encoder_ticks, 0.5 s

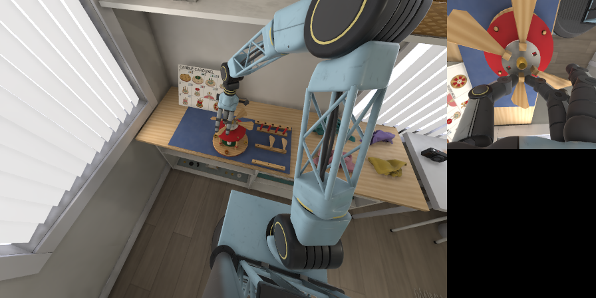R joints -16 32 21 105 -8 47 -141, 581 361 241, -8 6 -100, -100 -1 8, 10, tips 0 -18 176, 30 95 176, 0 15 179, -30 95 176. Torso joints 524. Base. Camera 5 221 899, 49 13 -86, 26 -96 0
1864,2409,2288,3244,1961,2584,446,10,0,-18,176,30,95,176,0,15,179,-30,95,176,524,0,0,2048

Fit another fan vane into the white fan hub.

1876,2378,2294,3247,1974,2608,450,23,0,-25,176,30,119,162,0,23,177,-30,118,162,524,0,0,2048
